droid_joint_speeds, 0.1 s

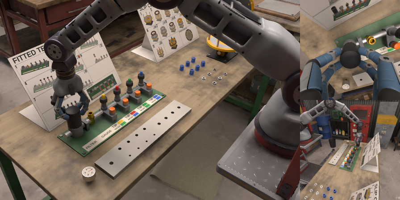R joints -24 56 75 0 49 136, 851 282 918, -1 0 -100, -36 -93 1, 37, tips 19 -26 146, 18 27 145, -18 27 146, -18 -26 145. Torso joints 504. Base. Camera 162 734 1576, 48 -63 -61, -78 -63 3

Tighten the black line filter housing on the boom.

[0.00, 0.00, 0.00, 0.00, 0.00, 0.00, 0.66, 0.000, 0.000, 0.000, 0.000, 0.000, 0.000, 0.000, 0.000, 0.000, 0.000, 0.000, 0.000, 0.000, 0.000, 0.000, 0.00]
